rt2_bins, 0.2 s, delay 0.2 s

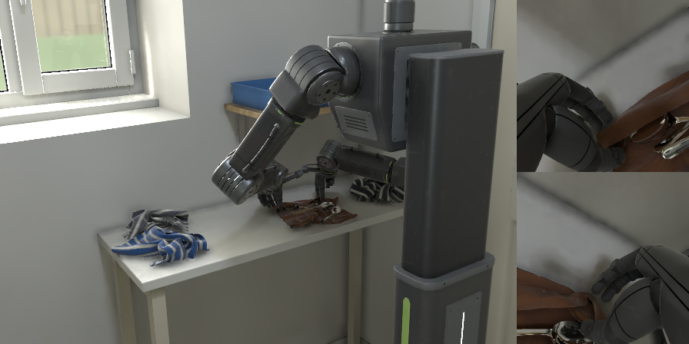R 519 -157 828, 9 -5 -99, 86 -50 10, 27, tips 12 19 105, 20 59 106, 5 59 105, -8 34 56, -18 33 50. L 530 3 824, 8 -33 -94, -98 17 -14, 28, tips 12 -20 105, 18 -60 105, 4 -60 105, -11 -60 102, -23 -61 92. Base. Camera -828 902 1420, 82 -50 -29, -53 -85 -3

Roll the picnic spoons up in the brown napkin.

0 128 128 129 128 128 128 187 128 131 128 128 126 128 128 126 128 128 128 128 128 128 128 128 129 129 128 128 128 178 128 126 128 129 130 128 128 129 128 128 130 128 128 129 128 128 128 128
